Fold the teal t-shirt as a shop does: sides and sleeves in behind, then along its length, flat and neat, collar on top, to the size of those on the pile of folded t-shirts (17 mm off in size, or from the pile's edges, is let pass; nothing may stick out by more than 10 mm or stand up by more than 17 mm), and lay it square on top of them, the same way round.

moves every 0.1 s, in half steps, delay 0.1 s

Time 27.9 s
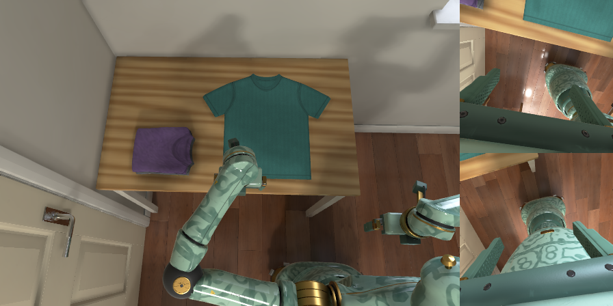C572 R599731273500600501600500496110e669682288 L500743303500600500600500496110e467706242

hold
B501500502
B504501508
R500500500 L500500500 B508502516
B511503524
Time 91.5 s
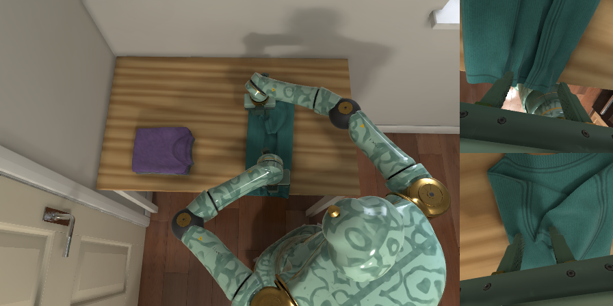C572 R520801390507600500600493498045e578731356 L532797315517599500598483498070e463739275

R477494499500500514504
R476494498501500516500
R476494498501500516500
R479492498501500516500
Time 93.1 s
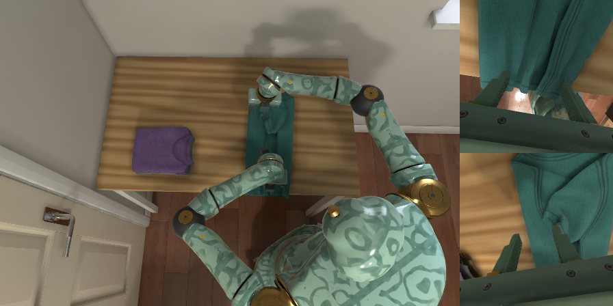C572 R518786385486599501599514498049e593725364 L527800317506600500600494496084e464738276

R559474481 L484510504501502510500
R560474482499500496500 L490512504501500507500
R561476481 L496514501500500503500
R559478481499500496500 L500514500
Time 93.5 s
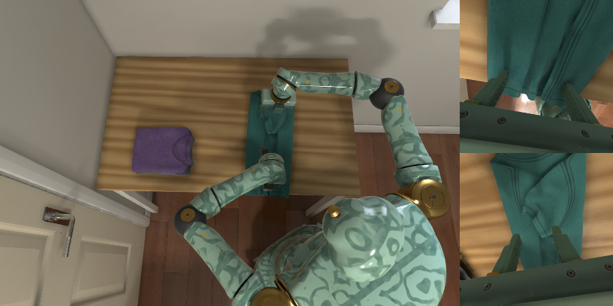C572 R531780382488599501599512498049e606721367 L524803318500600500600500494084e465737277

R554480485499500496500 L500514500
R546484487e538496503 L500514500
R537488490 L500512500
R521494494499500499500 L501508501
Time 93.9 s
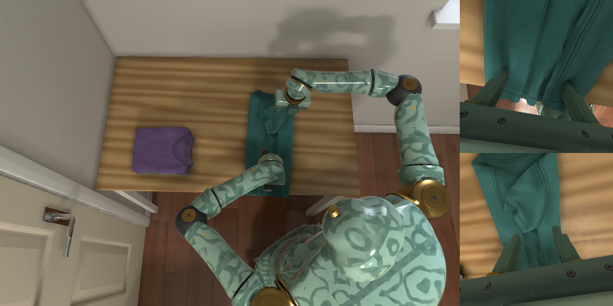C572 R541777379490599501599510498049e617718368 L524806318500600500600500494084e465740277

hold
L500504500
hold
R501500499
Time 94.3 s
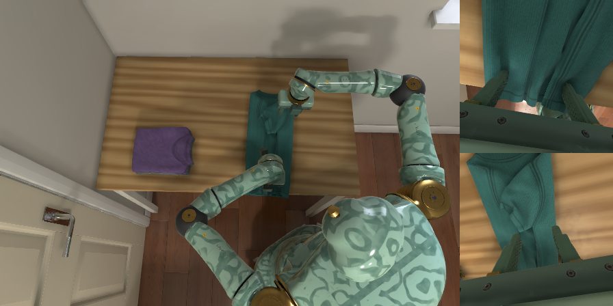C572 R543776378491600500600509498049e620718368 L524806318501600500600499494084e466740277

hold
hold
L500502497
L502502496501500501504
L503502497
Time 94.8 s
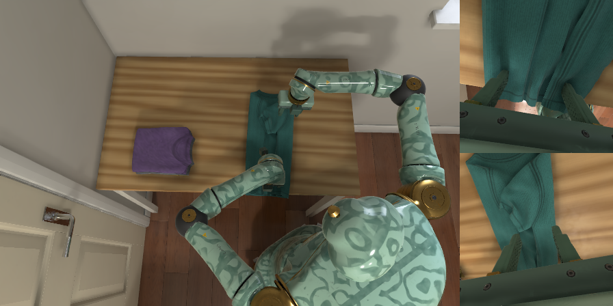C572 R543776378491600500600509498049e620718368 L524806318500600500600500494084e465740277

L504502496500500500505
L506502495
L506502495499500501504
L506502495
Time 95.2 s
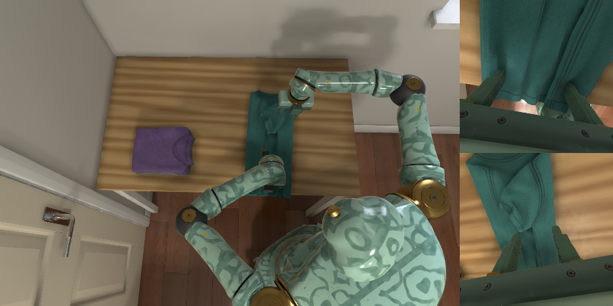C572 R543776378491600500600509498049e620718368 L525806318501600500600499494092e466740277

L506502495
L504502493
L504502493
L504502493
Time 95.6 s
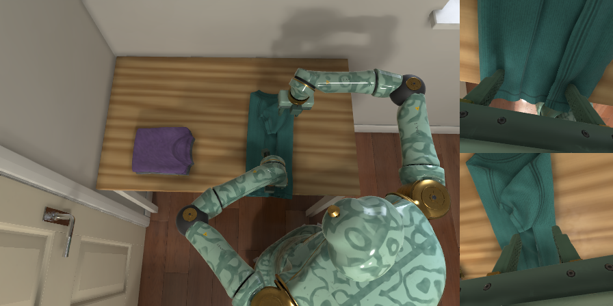C572 R543776378491600500600509498049e620718368 L525806317500600500600500494096e466740278

L506502492
L503502492
L502496493
L502484496
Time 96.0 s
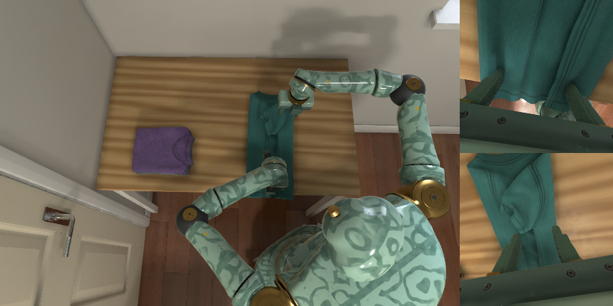C572 R543776378491600500600509498049e620718368 L526806316500600500600500494096e466740278

L503474497
L501468499e496482501
L494464497e490482495
L482462492
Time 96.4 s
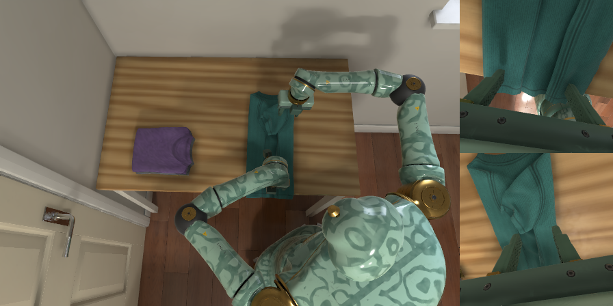C572 R543776378491600500600509498049e620718368 L526801315500600500600500494096e465737278

L472458488
L471456486
L472456488
L472458488500500500500
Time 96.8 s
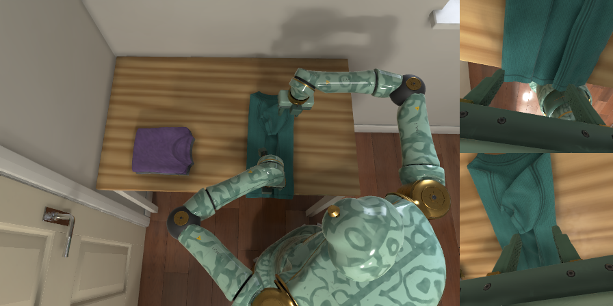C572 R543776378491600500600509498049e620718368 L521792313500600500600500494096e461730275

L476466489
hold
L499496499
hold
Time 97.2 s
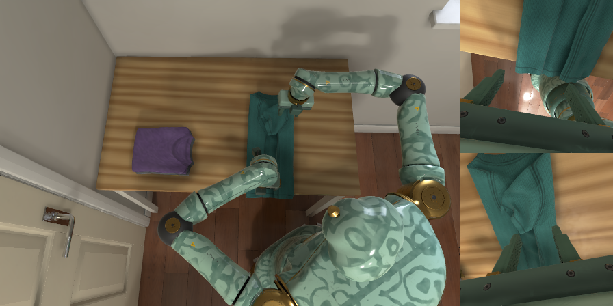C572 R543776378491600500600509498049e620718368 L517786311500600500600500494096e457725271

hold
B499502498
B497508490
B495517478
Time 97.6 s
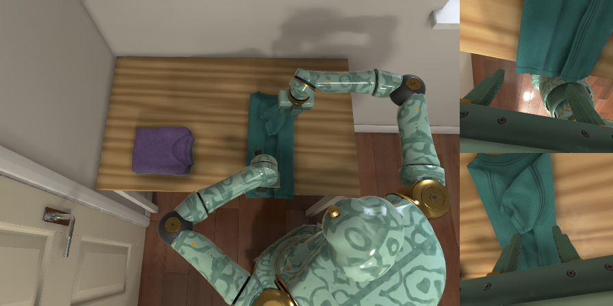C572 R543776378491600500600509497049e620718368 L517786311500600500600500494096e457725271

B492526467
B490533458
B488540449
B487546441
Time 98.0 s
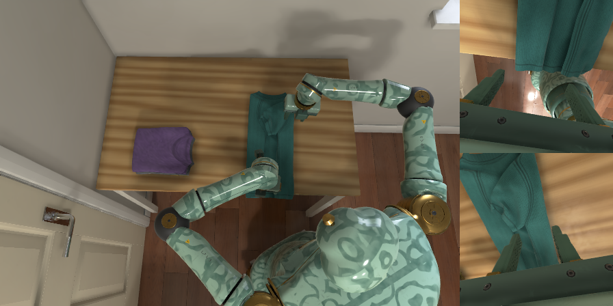C572 R549776373491600501599509488049e625718356 L517786309500600500599500485096e454725274

B486550436
B486553433
B485554431
B485554432
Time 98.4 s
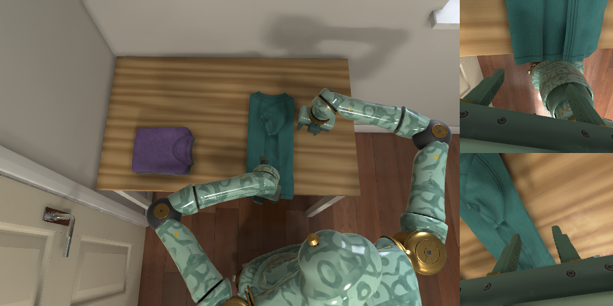C572 R560776360491600503595510470049e631718329 L516786303500600500594500467096e448725281

B486552435
B487548439
R499500501499500499500 B488543445
B489536453
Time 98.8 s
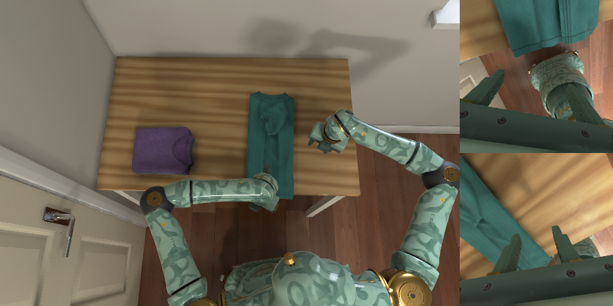C572 R569776345492600505587509452049e632718301 L514786297500600500586500449096e443725289

B491529463
B494521473
B496512485
hold
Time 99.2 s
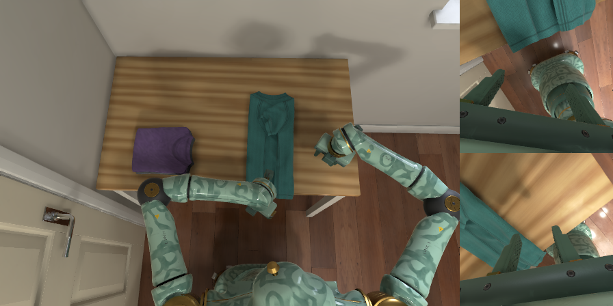C572 R572776335493600505581509442049e630718284 L513786294500600500579500439096e442725295

hold
hold
hold
hold
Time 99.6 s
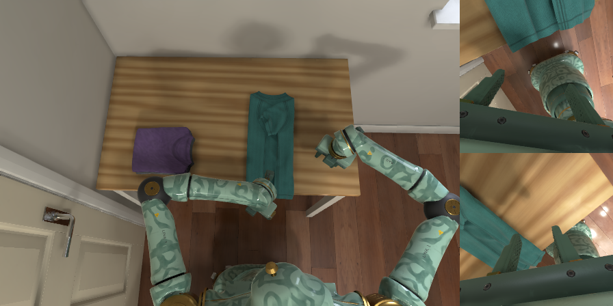C572 R573776335493600505581509442049e630718283 L513786294500600500579500439096e441725295

hold
hold
L497502500504504502500
L496504501510508502497
L496506501513510502500
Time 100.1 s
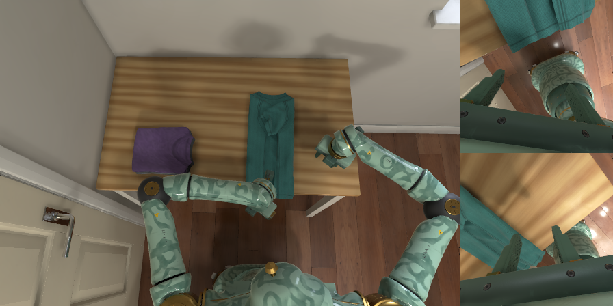C572 R572776335493600505581509442049e630718283 L513786294499600501578501438096e441725295

L494508503516510502500
L494510503517512503500
L493510504518514502497
L493510504521514502500
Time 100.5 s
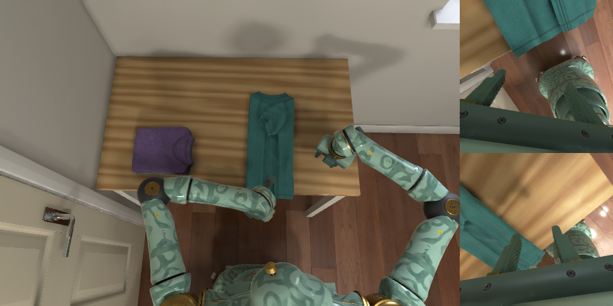C572 R572776334493600505581509442049e630718283 L512788295498599512573509432093e441726295

L493512504523516504500
L493512504523518504500
L491512505524518505495
L491514505527518505500
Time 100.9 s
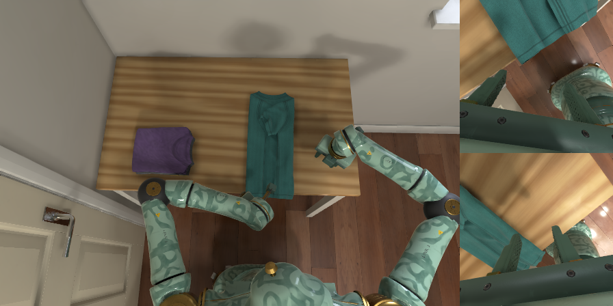C572 R572776334493600505581509442049e630718283 L510791296499596528564522426090e441728294

L491514505527518505500
L493512504527520505500
L491512505528520504495e493530493
L493514507528522504500
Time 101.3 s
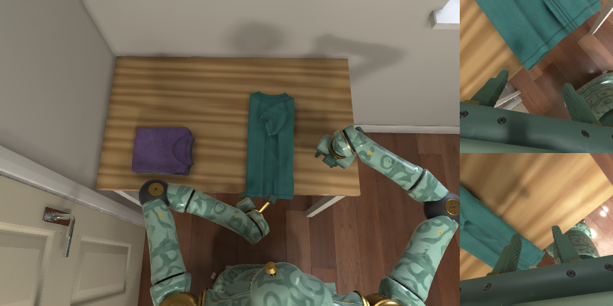C572 R572776334493600505581509442049e630718283 L509794297501589546552539424085e441731294

L491514505530522505497
L493512504530522505500
L493512504530522505500
L493512504530522505500
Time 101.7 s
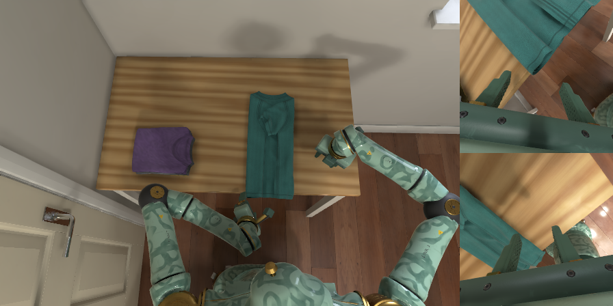C572 R572776334493600505581509442049e630718283 L507796299507577563539556427077e439738292

L493512504531522504495
L494512503530522505500
L494510503528520504500
L494510503528520504500
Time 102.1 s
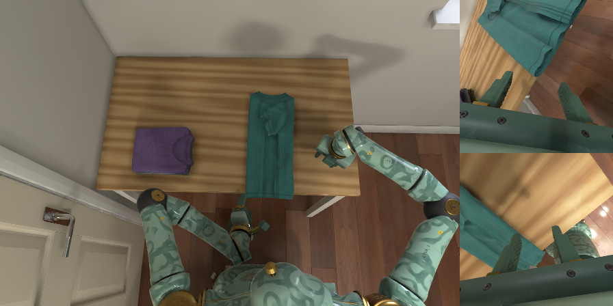C572 R572776334493600505581509442049e630718283 L506799300517562577525572436072e436743290

L494512500528522504495e486518488
L494510500527522505500e479522484
L494508500525520504500e479520484
L496508498525518504500e483518485
